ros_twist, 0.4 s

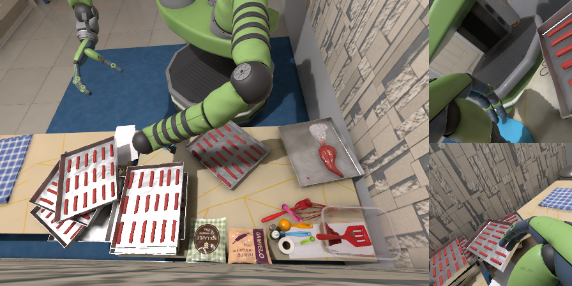R 569 14 588, 0 81 -59, 100 -4 -6, 118, tips 15 -28 141, 23 110 144, 6 110 144. L 500 225 352, -3 -31 -95, 92 37 -15, 58, tips 15 -4 146, 23 -77 143, 6 -76 144. Camera 648 750 1117, -28 -41 -87, -72 69 -9

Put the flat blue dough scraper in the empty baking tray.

right_twist: {linear: {x: 0.000, y: 0.000, z: 0.000}, angular: {x: 0.00, y: 0.00, z: 0.00}}
right_gripper: {position: 0.118}
right_thumb: {thumb_x: 0.000, thumb_y: 0.000, thumb_z: 0.000}
right_index: {index_x: 0.000, index_y: 0.000, index_z: 0.000}
right_middle: {middle_x: 0.000, middle_y: 0.000, middle_z: 0.000}
left_twist: {linear: {x: -0.021, y: -0.022, z: 0.002}, angular: {x: -0.01, y: 0.02, z: 0.00}}
left_gripper: {position: 0.054}
left_thumb: {thumb_x: 0.000, thumb_y: 0.000, thumb_z: 0.000}
left_index: {index_x: 0.000, index_y: 0.000, index_z: 0.000}
left_middle: {middle_x: 0.000, middle_y: 0.000, middle_z: 0.000}
